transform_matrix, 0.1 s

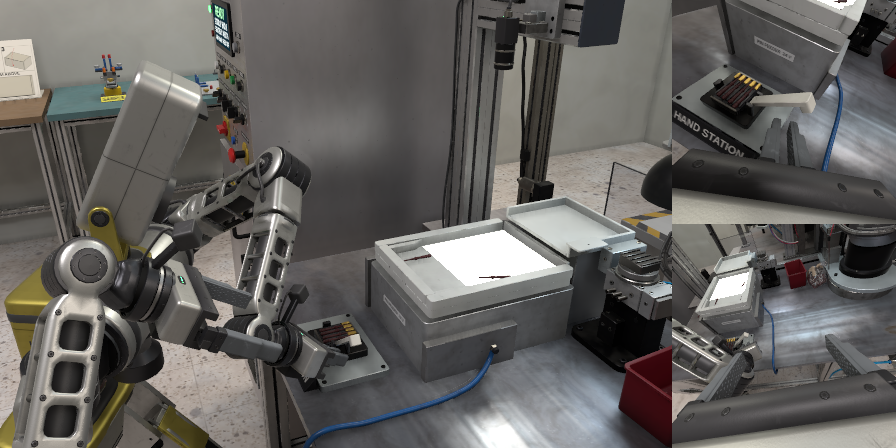R 321 -226 294, 72 41 -56, 50 -87 0, 110. L 390 17 60, 56 58 -59, 72 -69 0, 11. Base. Camera 491 -802 701, -11 90 -43, 99 10 -2
right matrix: 0.483 0.497 0.721 0.321 0.277 -0.868 0.413 -0.226 0.831 0.000 -0.557 0.294; gripper: 0.110
left matrix: 0.410 0.721 0.558 0.390 0.424 -0.693 0.583 0.017 0.808 -0.003 -0.590 0.060; gripper: 0.011
base: 0.000 0.000 0.000

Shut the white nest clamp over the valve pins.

right matrix: 0.483 0.497 0.721 0.321 0.277 -0.868 0.413 -0.225 0.830 0.000 -0.557 0.294
left matrix: 0.409 0.723 0.557 0.406 0.425 -0.691 0.585 0.033 0.808 -0.003 -0.590 0.065; gripper: 0.005
